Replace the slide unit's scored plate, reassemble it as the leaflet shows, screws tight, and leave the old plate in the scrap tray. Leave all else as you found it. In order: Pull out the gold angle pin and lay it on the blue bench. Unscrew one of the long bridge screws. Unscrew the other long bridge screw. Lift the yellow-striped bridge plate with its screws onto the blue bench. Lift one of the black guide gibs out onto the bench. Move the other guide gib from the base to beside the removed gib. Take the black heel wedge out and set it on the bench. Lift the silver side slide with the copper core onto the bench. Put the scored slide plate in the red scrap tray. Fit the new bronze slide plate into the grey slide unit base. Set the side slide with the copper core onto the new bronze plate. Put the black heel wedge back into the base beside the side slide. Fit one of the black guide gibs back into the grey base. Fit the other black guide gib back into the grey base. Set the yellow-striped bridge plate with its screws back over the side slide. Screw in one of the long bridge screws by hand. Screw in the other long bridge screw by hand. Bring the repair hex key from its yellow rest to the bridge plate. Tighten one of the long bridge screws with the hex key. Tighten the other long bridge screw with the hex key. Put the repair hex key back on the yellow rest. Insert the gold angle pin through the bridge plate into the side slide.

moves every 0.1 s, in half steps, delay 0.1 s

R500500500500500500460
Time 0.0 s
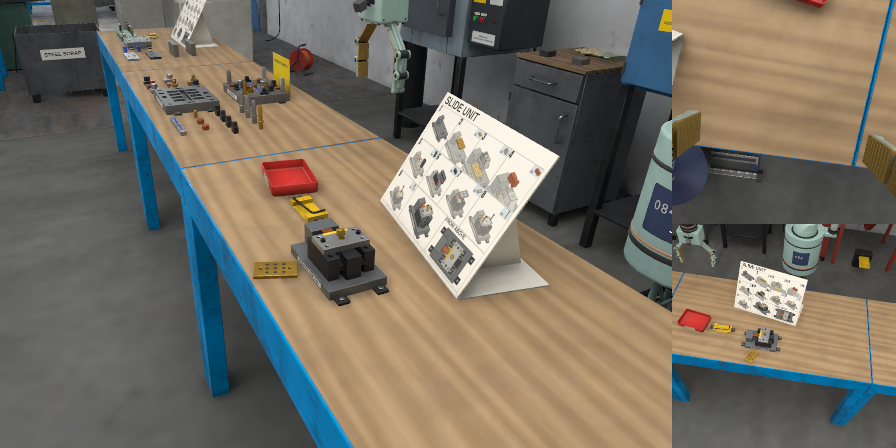C528 R529586619500600500457500590176e615429582

R496500480500506500460
R488502448499516503460
R480502411500526504460
R477504388498534505460
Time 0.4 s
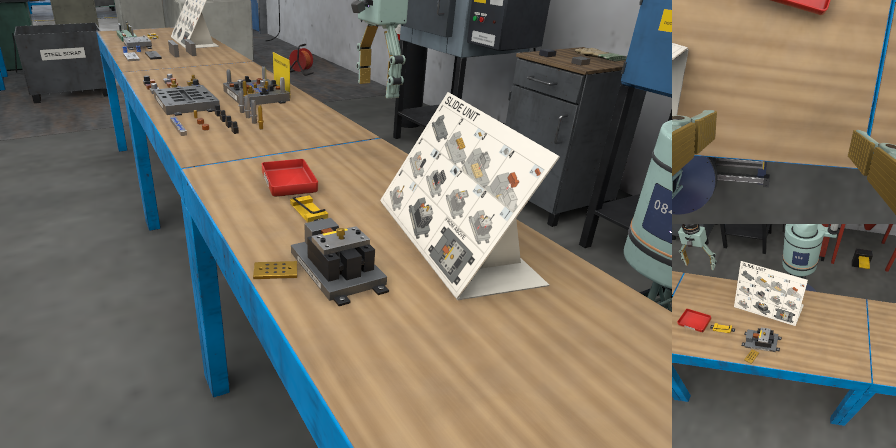C528 R528586612499600500464500593143e615428580

R474502374498538505460
R474504369497538506460
R473504367498538508460
R474504369498538508463
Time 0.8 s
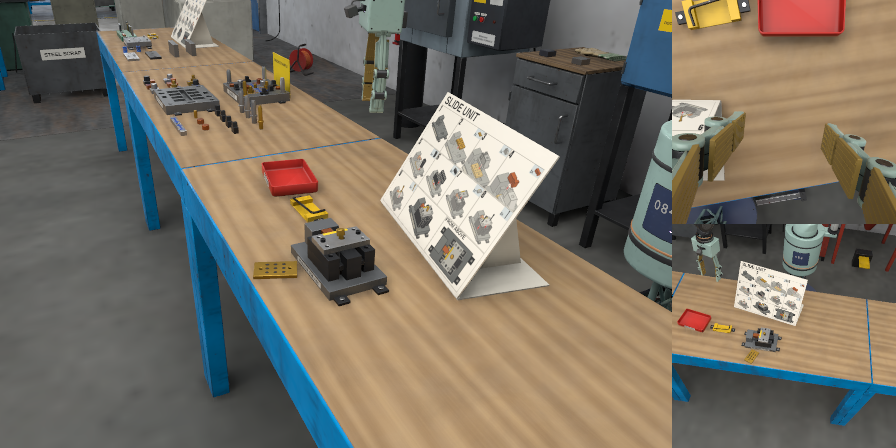C528 R523587586495600501491499600085e614425566

R471504368497538506500
R471504368497538506500
R471504368499538507500
R474504369499538507500
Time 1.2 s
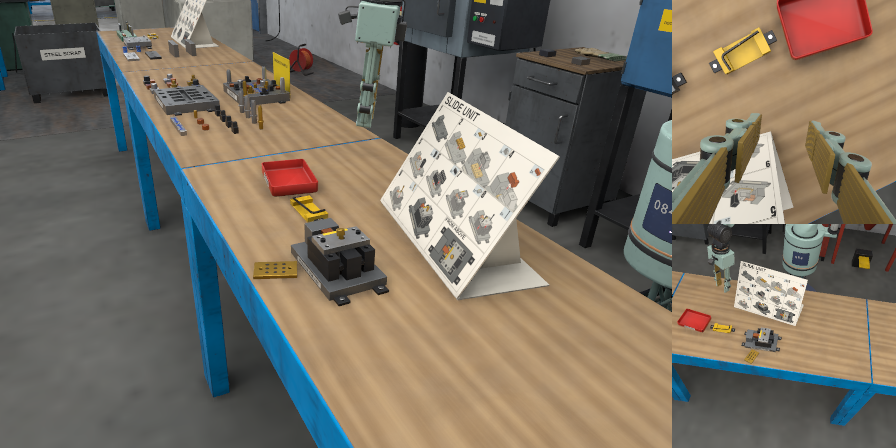C528 R517588558491599503520499598056e612424550

R471504368499538507500
R471506368499538507500
R473504367499538507500
R473504367499538507500
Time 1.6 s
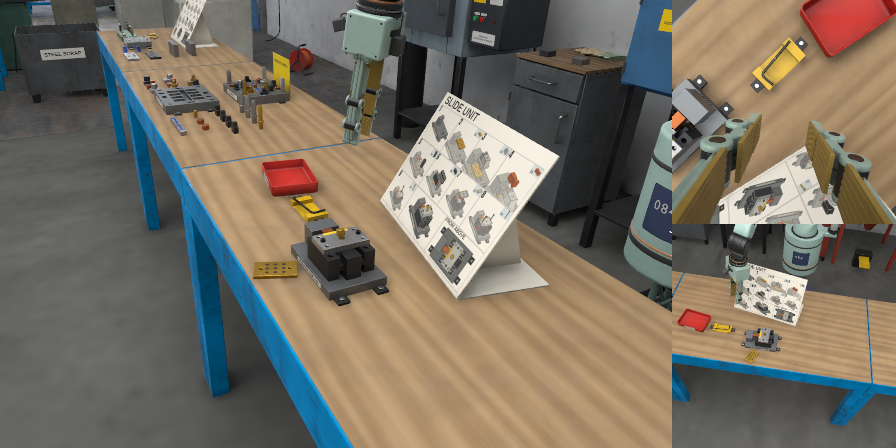C528 R511588530488599508547498588056e610426533

R471504368501538506500
R470506367501538506500
R470506367503538505500
R471506368504538507500
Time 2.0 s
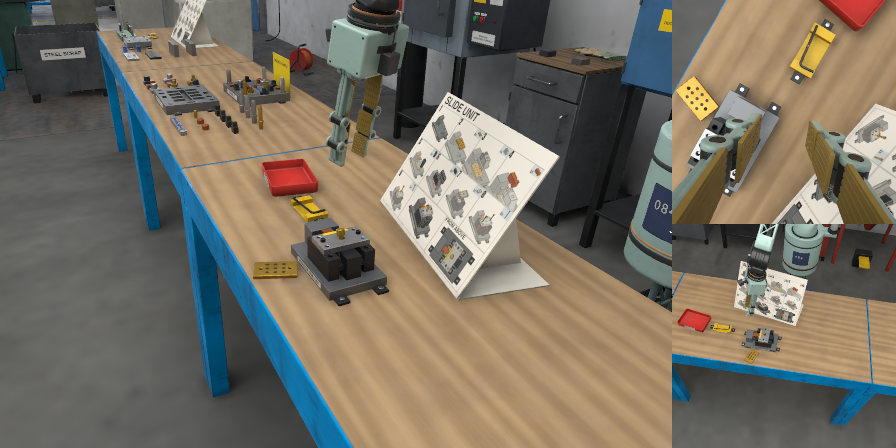C528 R505589502487598514570499571056e606431514

R473514381504538507500
R477526401503536505500
R483538434502528504500
R494540467500518504500
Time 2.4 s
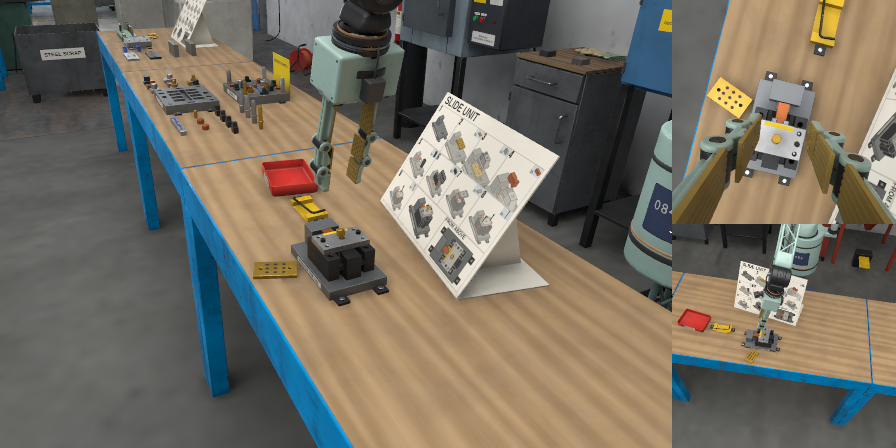C528 R500593479489597522587498550056e601442497

R498528492499510503500
R499514503
hold
hold
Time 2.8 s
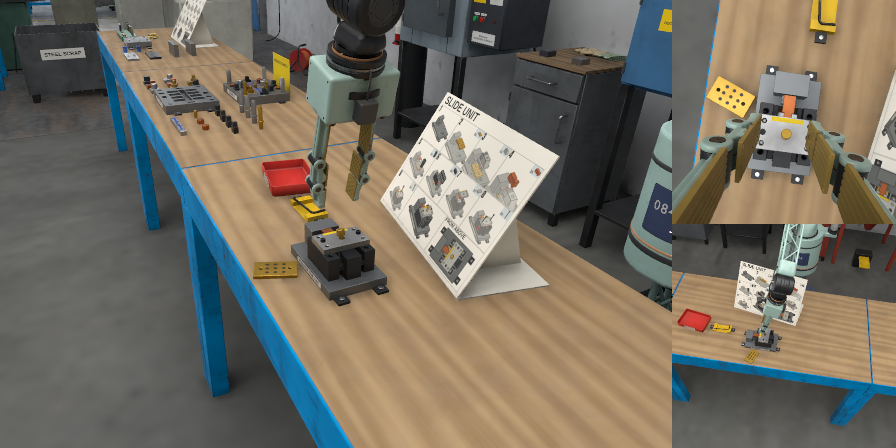C528 R500598477490597523590499543056e598447492

R502504499498498501484
R508528498499500503500
R513552495499500503472
R515568490
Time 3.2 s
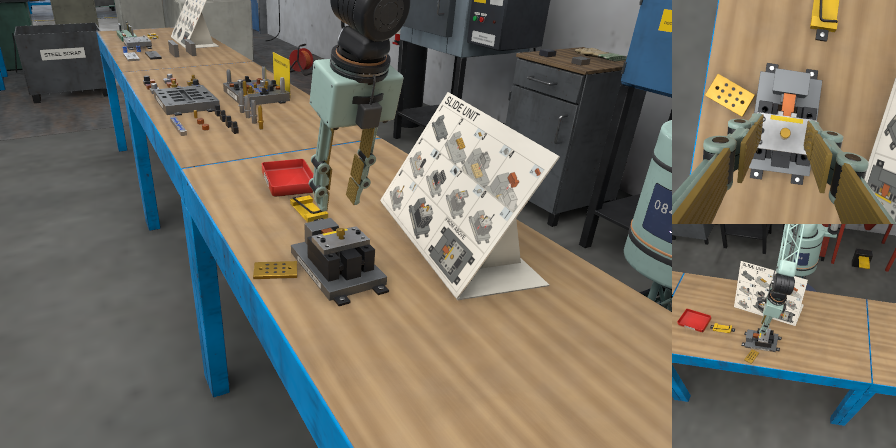C528 R501601476489597522590500544045e598447492

R511564487
R509552486
R506538490
R504522495498500501500
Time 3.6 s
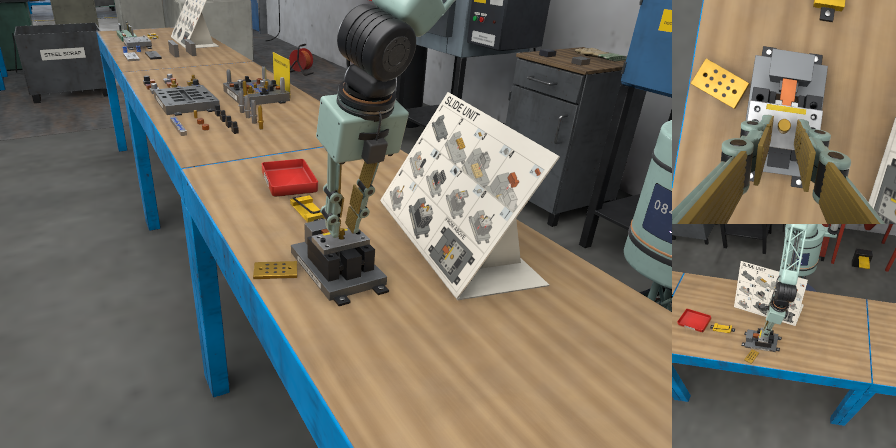C528 R503614474489597522590500544028e595453489

hold
hold
R497498499500500500494
hold
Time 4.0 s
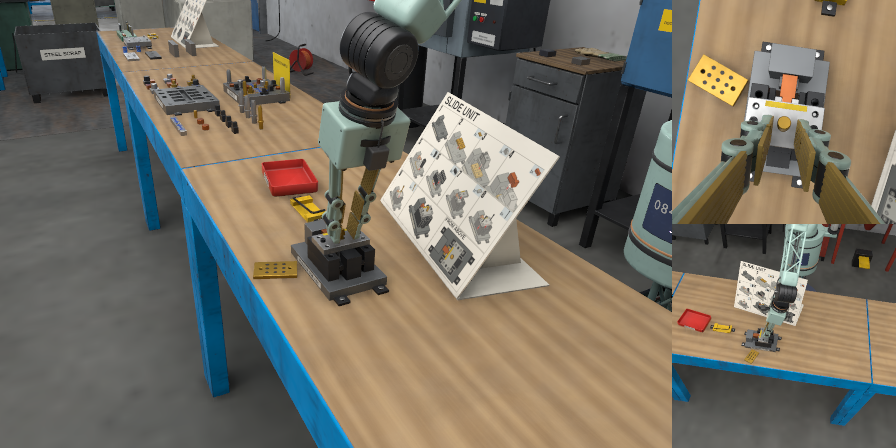C528 R504616474488597522590501544028e594454488

R500500500
hold
R500500500500500500478
hold
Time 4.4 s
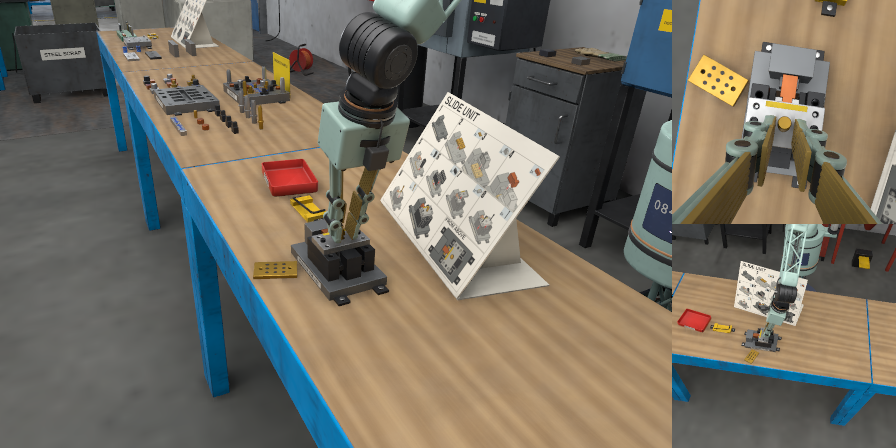C528 R503616474488597522590501544019e594454488

hold
hold
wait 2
R498480505
R497460511
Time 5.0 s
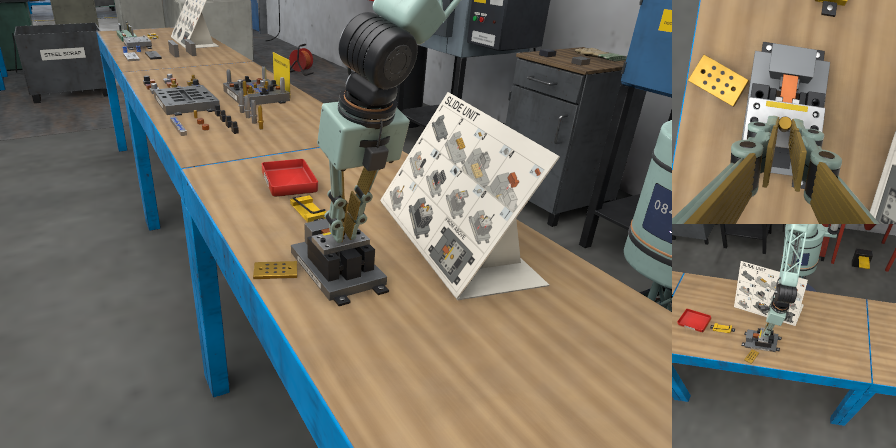C528 R503616474488597522590501544014e594454488

R494444514
R495444512497500499500
R502442499494500494500
R516446483487500489500
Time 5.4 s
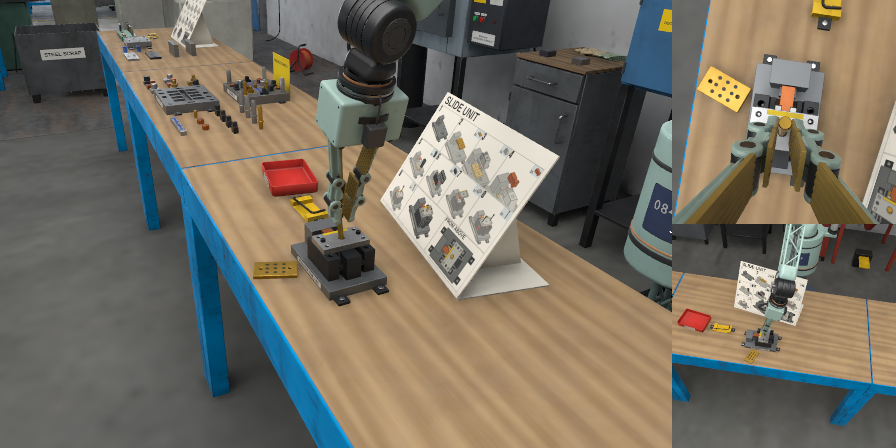C528 R502606476488597521590501544014e597448492

R536476449480496479500
R557504420472492469500
R566522402467488463500
R568526398462488462500
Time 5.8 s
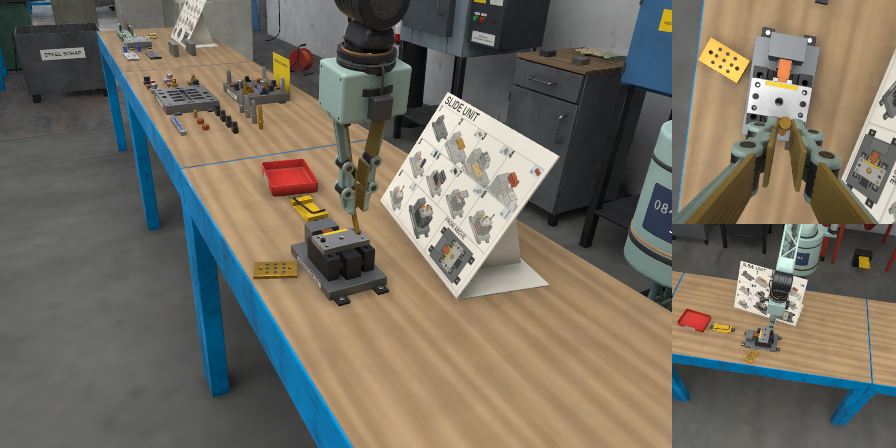C528 R509600467500600509588496547014e599446493

R568526398453488462500
R568528398448488462500
R567528401444490462500
R569532400442492463500
